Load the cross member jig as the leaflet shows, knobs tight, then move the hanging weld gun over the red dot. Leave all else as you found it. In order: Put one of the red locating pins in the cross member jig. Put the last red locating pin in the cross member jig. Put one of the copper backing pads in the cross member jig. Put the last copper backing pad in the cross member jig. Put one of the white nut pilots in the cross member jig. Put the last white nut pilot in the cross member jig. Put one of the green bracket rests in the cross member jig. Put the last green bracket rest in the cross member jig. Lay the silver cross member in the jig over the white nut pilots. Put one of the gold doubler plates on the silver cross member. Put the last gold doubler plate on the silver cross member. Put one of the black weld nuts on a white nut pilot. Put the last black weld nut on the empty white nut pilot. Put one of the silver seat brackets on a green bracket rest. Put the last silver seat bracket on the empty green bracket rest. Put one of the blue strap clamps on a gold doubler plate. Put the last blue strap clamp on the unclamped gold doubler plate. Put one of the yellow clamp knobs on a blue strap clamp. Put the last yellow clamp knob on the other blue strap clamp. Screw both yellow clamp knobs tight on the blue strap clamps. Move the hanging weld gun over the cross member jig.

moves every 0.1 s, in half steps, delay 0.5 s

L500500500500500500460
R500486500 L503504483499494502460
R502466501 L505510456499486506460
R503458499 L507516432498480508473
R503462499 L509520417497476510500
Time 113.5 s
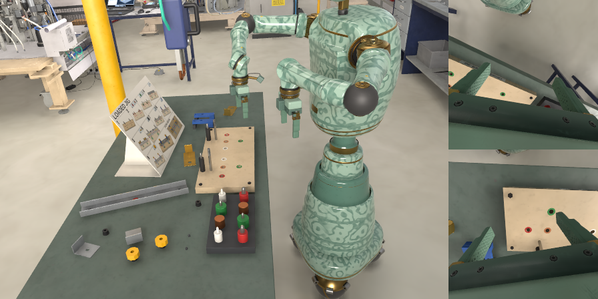C530 R503674633501600500520500402110e513598702 L542664563500600500520500402110e583611503

R500476500 L506522411496474511500
R500490500 L506522411496472511500
L506522411495472509500
L506522411495474509500
L508520412494474510500
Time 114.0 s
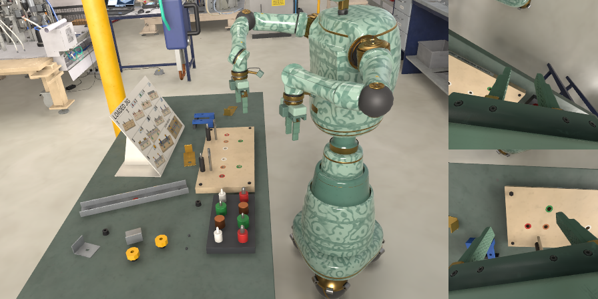C530 R503668633501600500520500402110e513595703 L543667552496600498531500405043e592611500

L508518416492474509500
L507516430493478508500
L506512450497486505500
L503506472498492503500
hold
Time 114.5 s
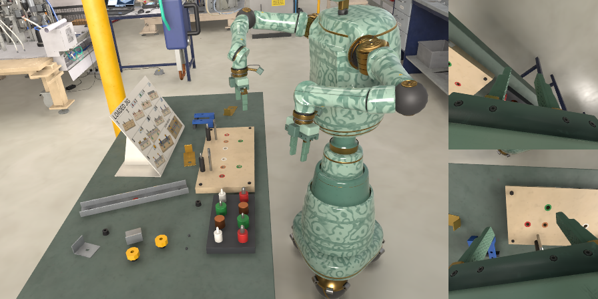C530 R502666633501600500520500402110e513593703 L545674527488599492555500416043e613609496

hold
hold
hold
hold
L502498501
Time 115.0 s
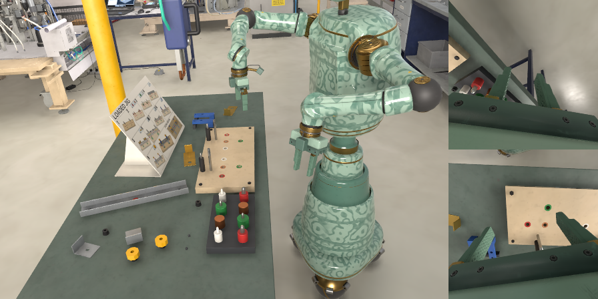C530 R503666633501600500520500402110e513593703 L546677513484598487566501425043e622608497

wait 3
B502502497
B506506489
B512512479
B517517470
B521521462
B524523458
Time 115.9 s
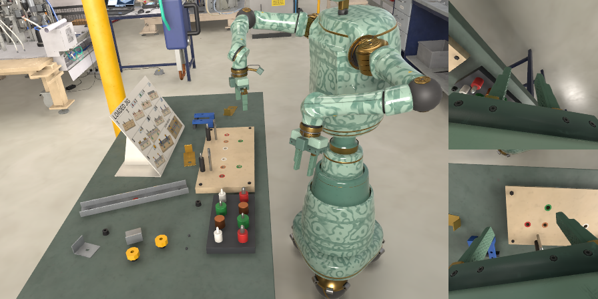C530 R503666633501600500520500402110e513593703 L546677513484598487566500425043e622608497

B525524457
B525523457
B523521461
B518518469
B513513477
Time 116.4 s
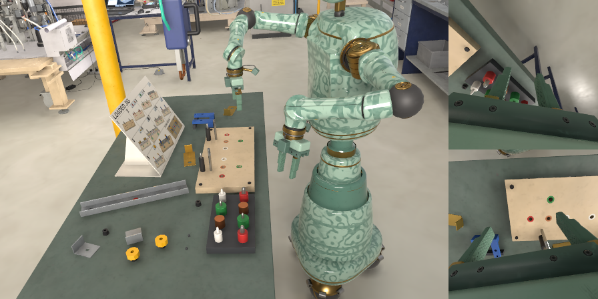C530 R497666635501600500511500401110e514593703 L529677511483598488559500419043e603608488

B507507487
hold
hold
hold
hold
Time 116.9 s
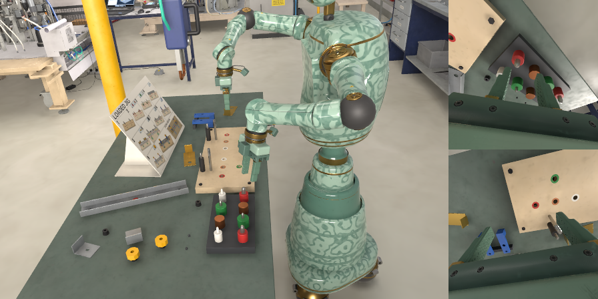C530 R487666639501600500496500400110e515593704 L500677511482598491546500411043e571608478

hold
hold
hold
L498520499
L495536497
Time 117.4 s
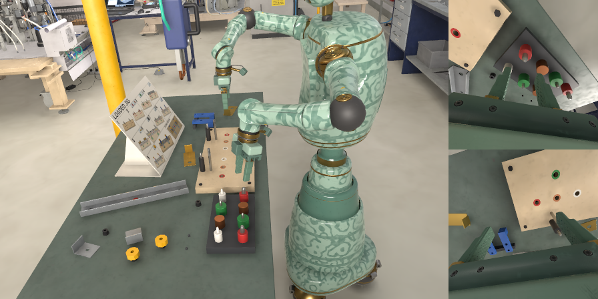C530 R486666640501600500493500400110e515593704 L497677512481598491544500410043e565608477

L497526498
hold
hold
L500498500
L500504500
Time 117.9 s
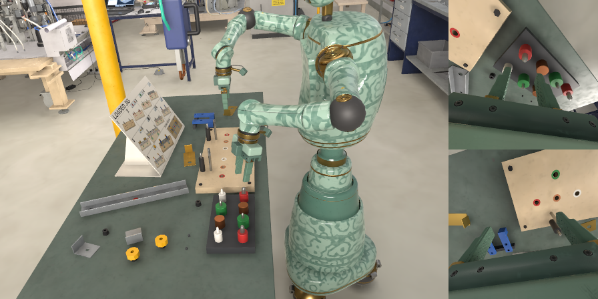C530 R486666640501600500493500400110e515593704 L497679512481598491544500410043e565608477

L503522502497498501500
L507542504
L505548503
L503544502
L502540501
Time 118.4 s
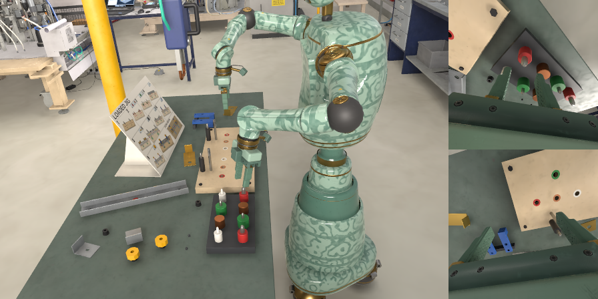C530 R486666640501600500493500400110e515593704 L496682512481598491544500410043e564609477

L500536500
L500520500
hold
L502500501
hold
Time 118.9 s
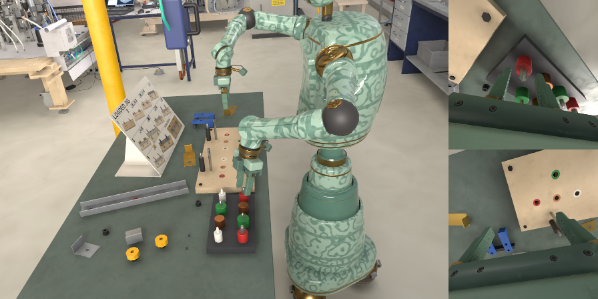C530 R486666640501600500493500400110e515593704 L497692512481598490545499411043e562611478

L500498500500500500460
L500498500500500500460
L500498500500500500460
hold
hold
L502500501500500500490
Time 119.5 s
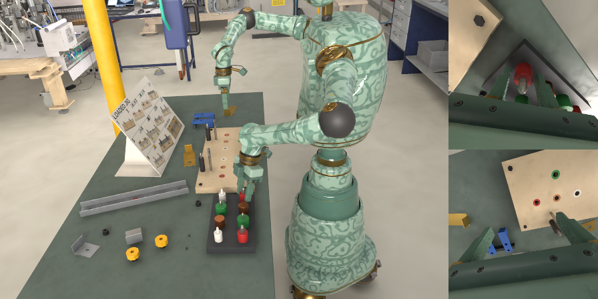C530 R486666640501600500493500400110e515593704 L497698512481598490545499411043e560613478

L502500501500500500490
L502500501500500500490
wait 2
L502466501
L499436506
L486436531
L471454557
L460474576
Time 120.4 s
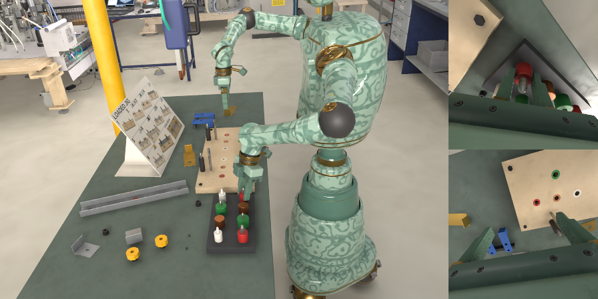C530 R486666640501600500493500400110e515593704 L497697512481598490545499411029e560613478

L456488583
L456494586
L455496587502500501500e418518544
L457498584e422512549
L461504577
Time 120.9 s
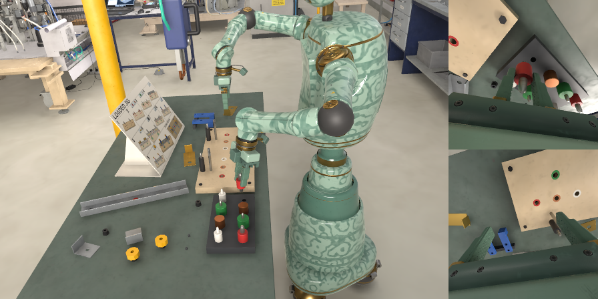C530 R487666640501600500493500400110e515593704 L494686519481598490545499411029e557612479

L474518552
L486524527
L498516508
L502504501
hold
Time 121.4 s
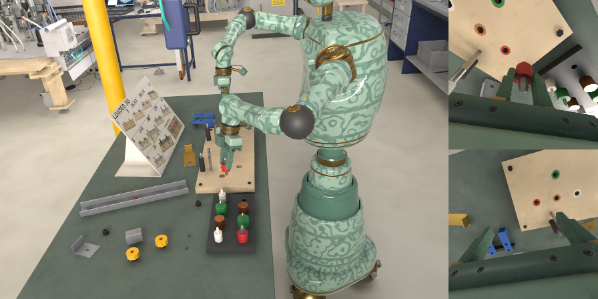C530 R486666640501600500493500400110e515593704 L481684542481598490545499411029e535618491

L502498501501500498500
hold
hold
L500506500
L500516500
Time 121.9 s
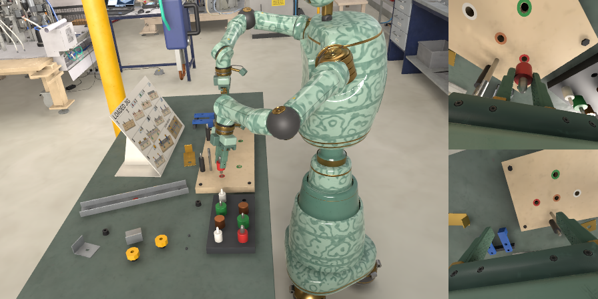C530 R486666640501600500493500400110e515593704 L478689550481598490545499411029e528622496

L502518501
L502516501
L500516500
L501516498499500502500
L501516498
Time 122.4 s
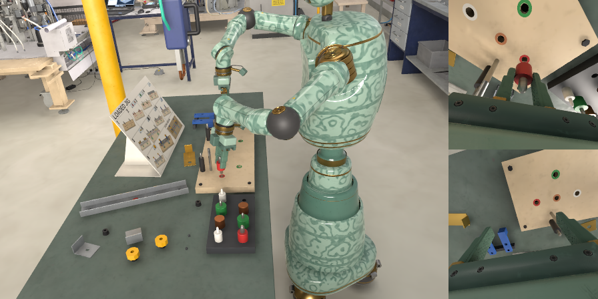C530 R486666640501600500493500400110e515593704 L478690550482598490545500411029e528622496

L500516500
L500510500
hold
hold
L500500500500500500514
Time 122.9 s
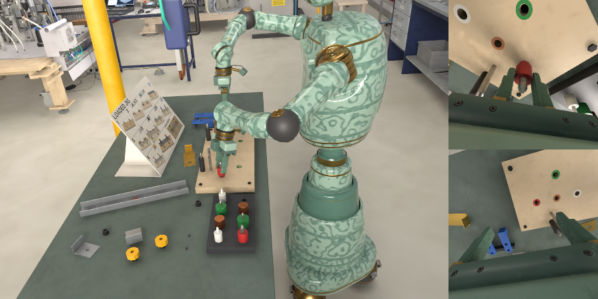C530 R486666640501600500493500400110e515593704 L478695550482598490545499411029e528624497

hold
hold
hold
hold
hold
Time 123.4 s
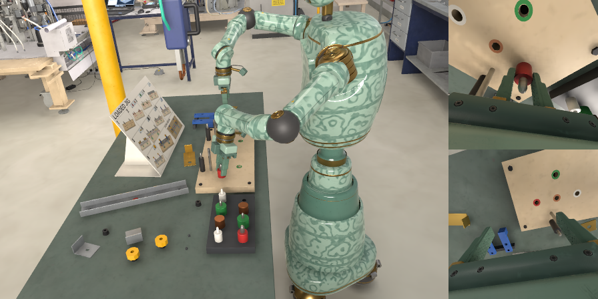C530 R486666640501600500493500400110e515593704 L478697550481598490545499411029e528625498

L501454498
L502412497
L507420481500496500500
L510448459500492500500
L513476431500488500500
L516494410500486500500
L519500402500484500500
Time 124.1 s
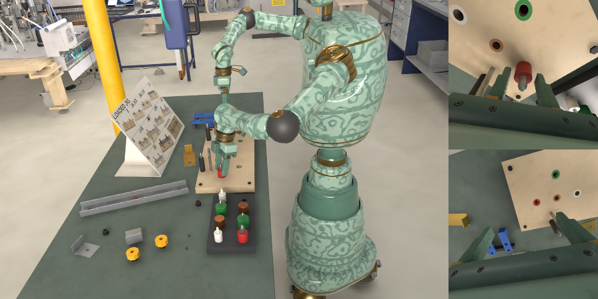C530 R486666640501600500493500400110e515593704 L478693550481598490545499411043e528624497

L519500402500482500500
L520500400500482500500
L519502402500484500500
L519502402500482500500
L517502401500482500500
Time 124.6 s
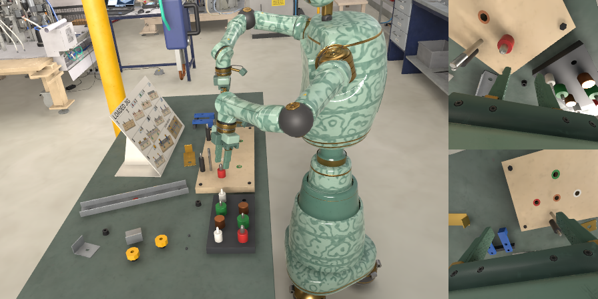C530 R486666640501600500493500400110e515593704 L480681535482598489552500415043e538616488

L516500402500484500500
L519500402500484500500
L520500400500482500500
L519500402500482500500
L518502406498484499500
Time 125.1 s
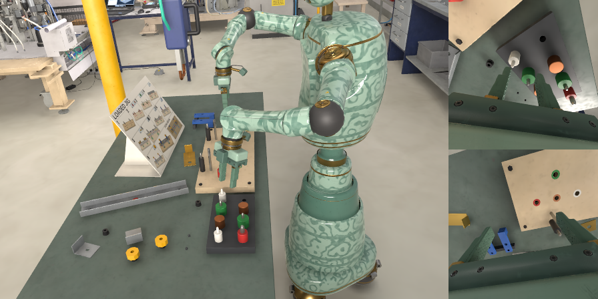C530 R486666640501600500493500400110e515593704 L485682508484598486566500425043e555612480

L516502414497486501500
L511500434499488502500
L508498458500492500500
L504498481500496500500
hold
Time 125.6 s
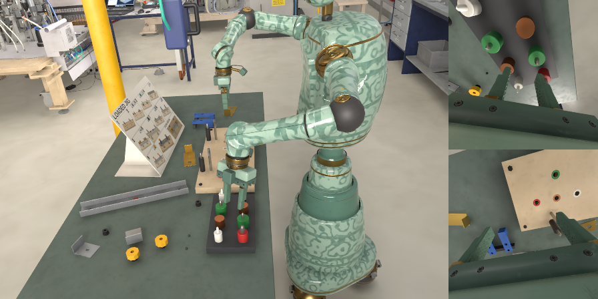C530 R486666640501600500493500400110e515593704 L490682480487598485577500436043e566608477

hold
L509520501497500501500
L517542503496500500500
L512548503
L503546502
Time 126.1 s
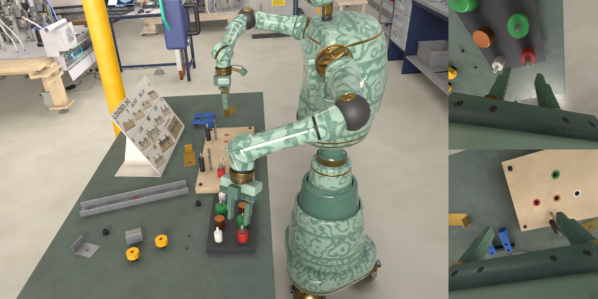C530 R486666640501600500493500400110e515593704 L492683465488598483583500444043e568607476

L502542501
L502536501
L500520500500498500500
L500506500
hold
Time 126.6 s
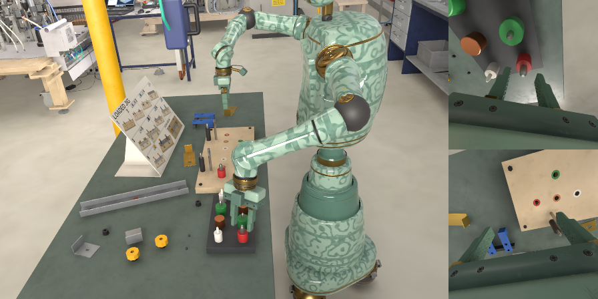C530 R486666640501600500493500400110e515593704 L495690465488598481583499444043e568608476

hold
hold
hold
hold
hold
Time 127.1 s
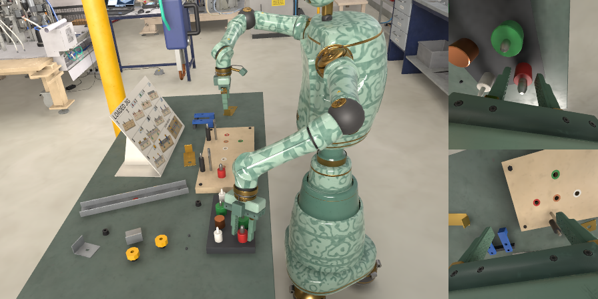C530 R486666640501600500493500400110e515593704 L495698465489598481583499444043e565610477

L500498500500500500460
L500498500500500500460
L500500500500500500460
L500500500500500500490
L500500500500500500490
L500500500500500500490
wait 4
R519492527500504500500 L502466501
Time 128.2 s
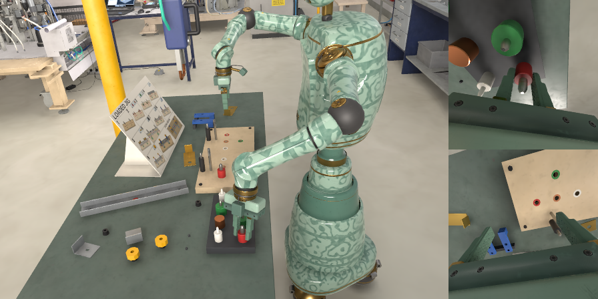C530 R486666640501600500493500400110e515593704 L495698465489598481583499444029e565610477

R535486558500508500500 L500432507500502500500
R547480577499512502500 L501414531500510500500
R554478585500514500500 L499416557500516500500
R553478587500514500500 L495440579500522500500
R553478587500514500500 L491466597500526500500
R553478587501512498500 L492488607500530500500
R553478587501512498500 L492498612500530500500
R551478586501514498500 L492504612501530498500
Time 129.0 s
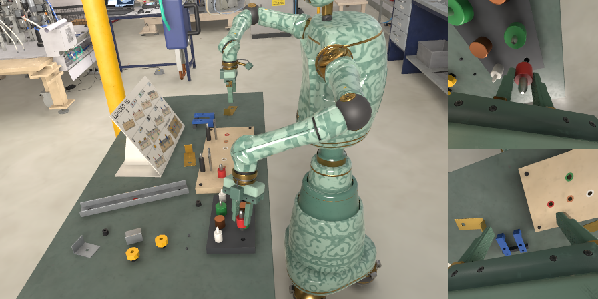C530 R494663652500600500487500401110e521591715 L494684469488598482580499441029e569607476

R548480580503512499500 L493504610501530498500
R540484563503510499500 L493504610500530500500e449518512
R527488544 L492504612500530500500e442516515
R515494523501504498500 L491504609502530501500
L491504609503530499500
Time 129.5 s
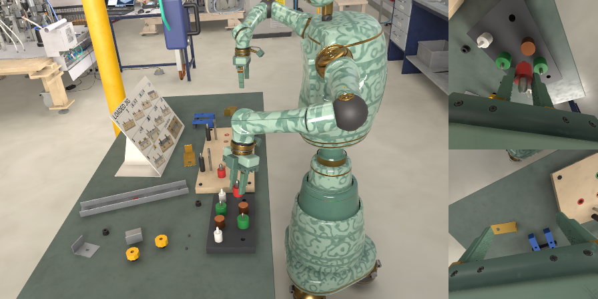C530 R509657676500600499475499403110e542589737 L492678497484598485562499422029e567607476

L491504609501530498500
L493504610500532500500
L493504610500530500500
R502500501 L493504610502530501500
L491504609502530501500
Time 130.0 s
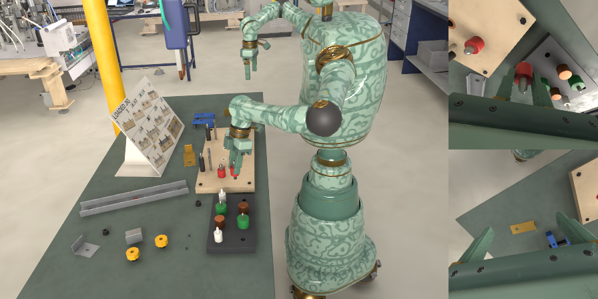C530 R516654688500600500468500405110e559592747 L490680528480598491537499407029e552612480

L491504609501530498500
L493502610501530498500
L495502611502530501500
L494502608502530501500
L494502608502530501500
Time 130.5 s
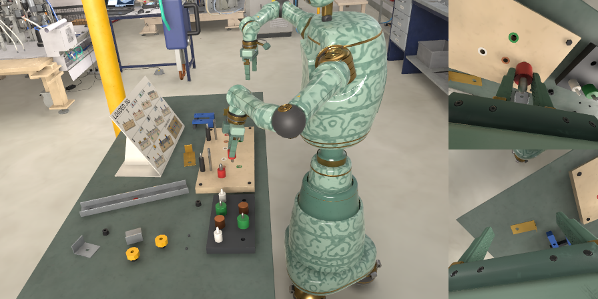C530 R516654688500600500468500405110e559592747 L488681559479598497509499400029e531619493

L493504610503530499500e454496589
L492504612501530498500
L495502611500530500500e466488596
L494502608502530501500e475486594
L494508601502528501500e483496588
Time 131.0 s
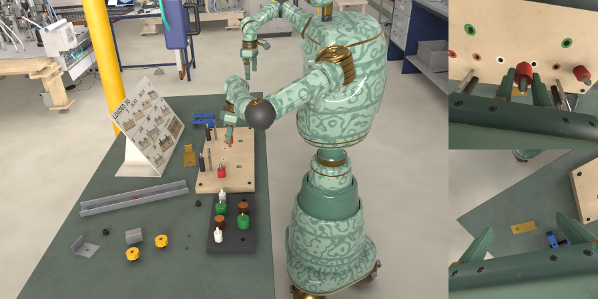C530 R516654688500600500468500405110e559592747 L486683589480598503480499402029e513622514

L495516587503524499500e492506577
L497522556503516499500e497506552
L497522524502508501500e500500523
L500514504e499498506
L500504500e500498500
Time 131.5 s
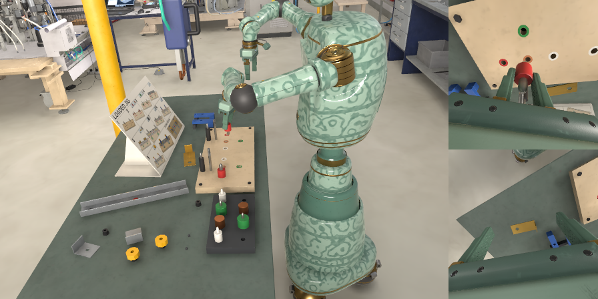C530 R516654688500600500468500405110e559592747 L484685620482598508453499412029e503620541

Le499498497
hold
hold
hold
hold
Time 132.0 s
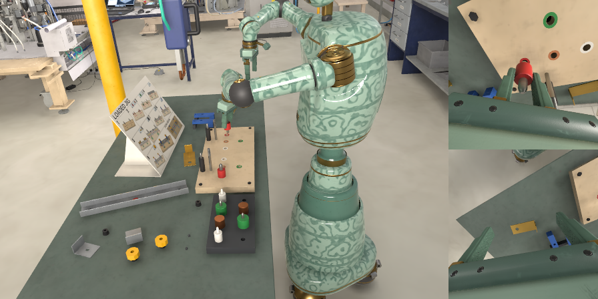C530 R516654688500600500468500405110e559592747 L484690630483598511444499417029e502621554

hold
L501498498
hold
L503498499
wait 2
L496502502
L494506503501500503500
L495512501
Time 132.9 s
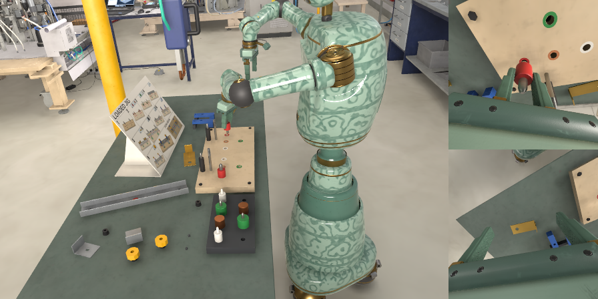C530 R516654688500600500468500405110e559592747 L484690630483598511444499417029e502620553

L498516499
L500518500
L502518501
L501518498
L501516498
L501508498
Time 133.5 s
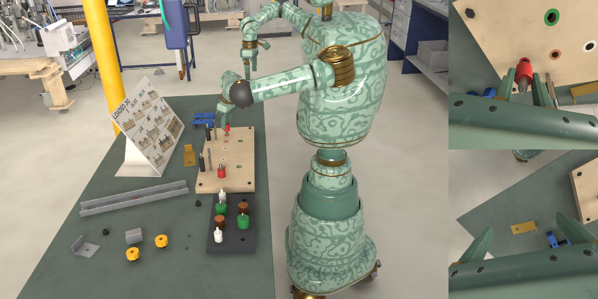C530 R516654688500600500468500405110e559592747 L483692631482598511444499417029e502622554

hold
L500500500
hold
L500502500500500500514
hold
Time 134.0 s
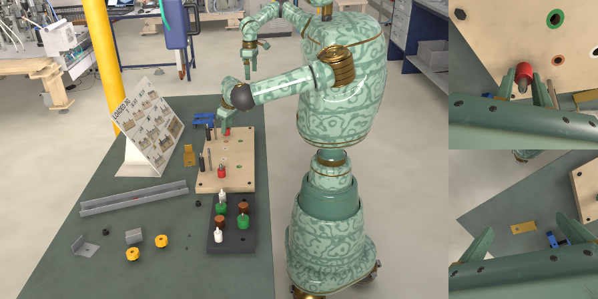C530 R516654688500600500468500405110e559592747 L482697631482598511444499417029e503625555

hold
L503498499
hold
hold
hold
L500452500
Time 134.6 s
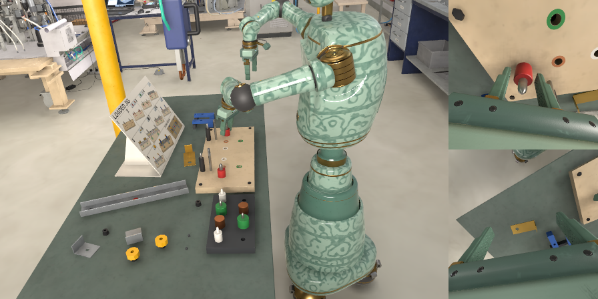C530 R516654688500600500468500405110e559592747 L482698631482598511444499417043e503625555

L501408498
L502402497
L502416492500498500500e495454485
L499440458500486500500e499470458
L495462418500474500500
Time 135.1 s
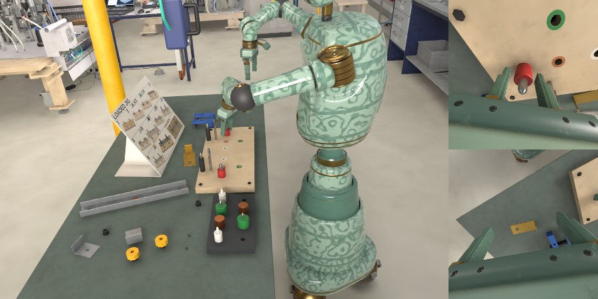C530 R516654688500600500468500405110e559592747 L483697630482598511444499417043e503625555

L494484396500470500500
L495500390499468497500
L497506387499466497500
L495508386498464499500e533506408
L495508386498464499500
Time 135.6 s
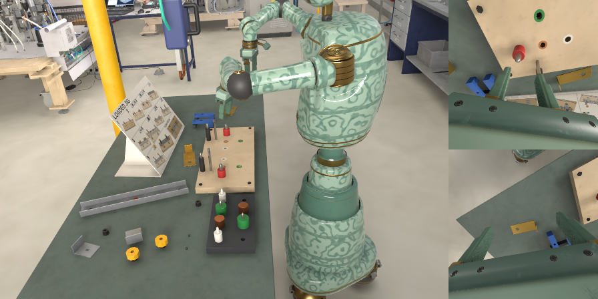C530 R516654689500600500468500405110e559592747 L482675624480598510450499413043e501612549

L495508386500466500500
L496508389500466500500
L496508389498466499500
L494508388498466499500
L496508389498466499500
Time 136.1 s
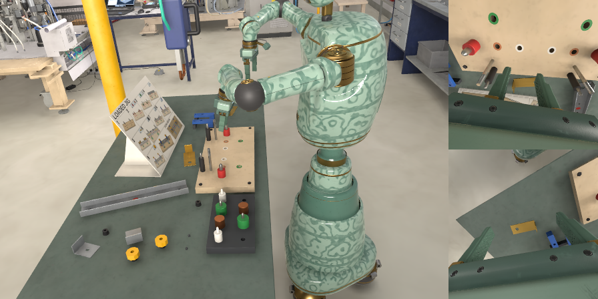C530 R516654688500600500468500405110e559592747 L480675594479598504480500402043e507610524

L498506390500466500500
L496506389500466500500
L496508389498466499500
L495508390498466499500
L495506390500466500500
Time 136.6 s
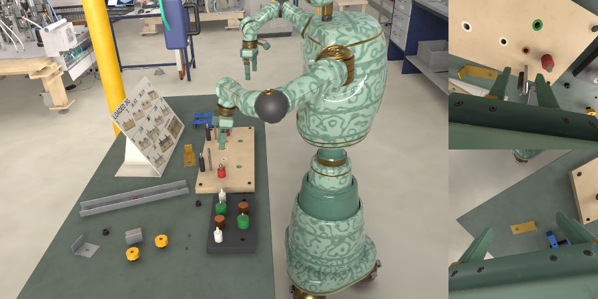C530 R516654688500600500468500405110e559592747 L479677562479598497512500401043e521611502

L496506389500466500500
L496506389500466500500
L497506391500466500500
L496506389499466502500
L497506391500468500500
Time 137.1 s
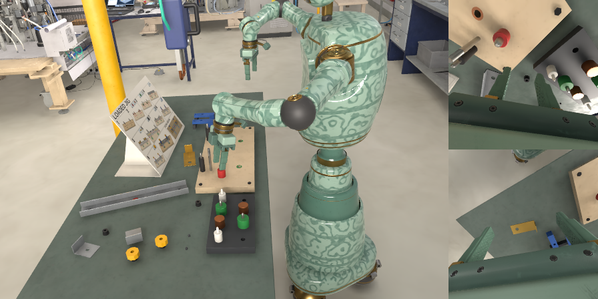C530 R516654688500600500468500405110e559592747 L477680532482598491544500410043e537610488

L497506398500470500500
L497506407499472502500
L498504433499478502500
L498502460498488499500
L500500484498494499500
